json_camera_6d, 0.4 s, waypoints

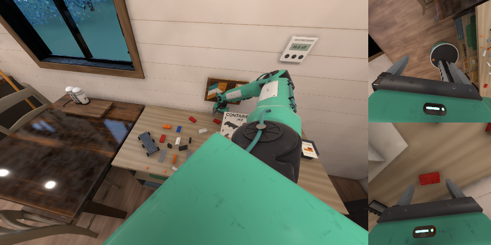R 284 -42 1019, 2 66 75, -82 -42 38, 85. L -503 279 150, 0 66 75, 70 -54 48, 110. Base. Head -46 49. Camera 798, 0 -66 -75
{"right": {"position": [0.284, -0.042, 1.019], "rotation": [-0.568, 0.627, -0.534, -0.823, -0.419, 0.384], "gripper": 0.085}, "left": {"position": [-0.503, 0.279, 0.150], "rotation": [-0.719, -0.522, 0.459, 0.695, -0.539, 0.475], "gripper": 0.110}, "base": [0.000, 0.000, 0.000], "head": [-0.800, 0.848]}

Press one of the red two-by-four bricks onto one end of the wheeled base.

{"right": {"position": [0.285, -0.041, 1.020], "rotation": [-0.569, 0.625, -0.535, -0.822, -0.419, 0.385], "gripper": 0.085}, "left": {"position": [-0.501, 0.279, 0.149], "rotation": [-0.719, -0.523, 0.458, 0.695, -0.540, 0.475], "gripper": 0.110}, "base": [0.000, 0.000, 0.000], "head": [-0.800, 0.848]}
